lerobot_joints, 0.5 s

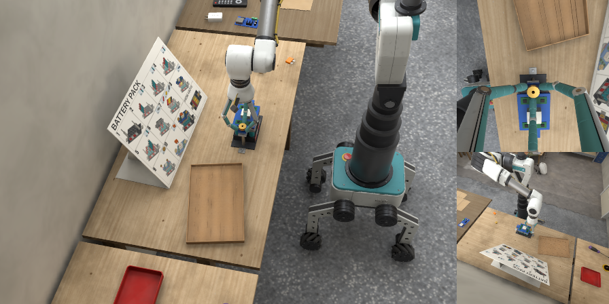R joints 122 -14 -111 88 119 -66 125, 482 250 901, 0 0 -100, 82 -57 0, 27, tips 0 -19 199, 17 11 199, -17 10 200. Torso joints 280. Base. Camera 269 1323 2176, 15 -60 -79, -98 -17 -6
{"j1.pos": 122.2, "j2.pos": -13.5, "j3.pos": -111.2, "j4.pos": 87.8, "j5.pos": 119.3, "j6.pos": -66.1, "j7.pos": 124.9, "grip.pos": 16, "thumb_x.pos": 0.0, "thumb_y.pos": -19.4, "thumb_z.pos": 199.2, "index_x.pos": 17.2, "index_y.pos": 11.2, "index_z.pos": 199.3, "middle_x.pos": -17.4, "middle_y.pos": 10.1, "middle_z.pos": 199.7, "t1.pos": 279.8, "forward.pos": 0.0, "left.pos": 0.0, "turn_left.pos": 0.0}

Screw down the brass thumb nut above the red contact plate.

{"j1.pos": 114.0, "j2.pos": -10.2, "j3.pos": -103.6, "j4.pos": 88.6, "j5.pos": 109.2, "j6.pos": -74.3, "j7.pos": 52.2, "grip.pos": 16, "thumb_x.pos": 0.0, "thumb_y.pos": -20.4, "thumb_z.pos": 199.2, "index_x.pos": 18.1, "index_y.pos": 10.3, "index_z.pos": 199.3, "middle_x.pos": -17.4, "middle_y.pos": 10.1, "middle_z.pos": 199.7, "t1.pos": 279.7, "forward.pos": 0.1, "left.pos": -0.1, "turn_left.pos": 0.0}
